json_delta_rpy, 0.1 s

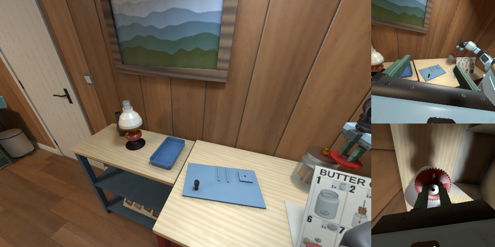R 341 -739 1068, 0 0 -100, -94 34 0, 25. L 367 202 1364, 45 -88 -14, -89 -46 2, 110. Base. Camera 122 -24 1450, 83 -23 -50, -27 -96 0

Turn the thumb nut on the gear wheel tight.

{"right": {"position": {"x": 0.4, "y": -0.4, "z": -0.1}, "rotation": {"roll": 0.0, "pitch": 0.0, "yaw": -11.2}, "grip": 0.00}}
